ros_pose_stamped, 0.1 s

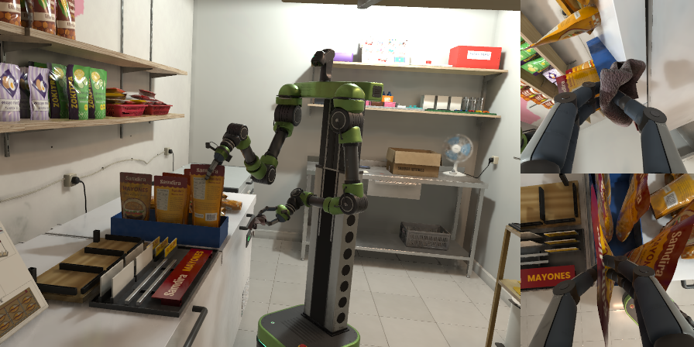R 652 -19 1149, 36 -31 -88, -65 -76 1, 0, tips 0 -9 147, 12 1 146, -12 4 147. L 327 -67 915, 94 -31 -14, 4 51 -86, 0, tips 0 11 145, 12 -7 147, -12 -5 147. Base. Camera 1457 1576 1477, -55 -82 -17, -83 55 6
right_pose: {position: {x: 0.6520, y: -0.0194, z: 1.1486}, orientation: {x: 0.910, y: -0.334, z: 0.230, w: 0.088}}
right_gripper: {position: 0.0000}
right_thumb: {thumb_x: 0.0000, thumb_y: -0.0090, thumb_z: 0.1471}
right_index: {index_x: 0.0115, index_y: 0.0010, index_z: 0.1464}
right_middle: {middle_x: -0.0115, middle_y: 0.0045, middle_z: 0.1473}
left_pose: {position: {x: 0.3274, y: -0.0672, z: 0.9154}, orientation: {x: -0.271, y: 0.705, z: -0.413, w: 0.509}}
left_gripper: {position: 0.0004}
left_thumb: {thumb_x: 0.0000, thumb_y: 0.0113, thumb_z: 0.1450}
left_index: {index_x: 0.0115, index_y: -0.0070, index_z: 0.1472}
left_middle: {middle_x: -0.0115, middle_y: -0.0054, middle_z: 0.1470}
base: {forward: 0.0000, left: 0.0000, turn_left: 0.000}

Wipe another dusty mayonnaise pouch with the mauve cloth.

right_pose: {position: {x: 0.6511, y: -0.0198, z: 1.1179}, orientation: {x: 0.910, y: -0.334, z: 0.229, w: 0.084}}
right_thumb: {thumb_x: 0.0000, thumb_y: 0.0152, thumb_z: 0.1338}
right_index: {index_x: 0.0115, index_y: -0.0154, index_z: 0.1382}
right_middle: {middle_x: -0.0115, middle_y: -0.0127, middle_z: 0.1382}
left_pose: {position: {x: 0.3270, y: -0.0672, z: 0.9157}, orientation: {x: -0.271, y: 0.705, z: -0.412, w: 0.509}}
left_gripper: {position: 0.0000}
left_thumb: {thumb_x: 0.0000, thumb_y: -0.0103, thumb_z: 0.1338}
left_index: {index_x: 0.0115, index_y: 0.0132, index_z: 0.1369}
left_middle: {middle_x: -0.0115, middle_y: 0.0129, middle_z: 0.1381}
base: {forward: 0.0001, left: 0.0000, turn_left: 0.000}
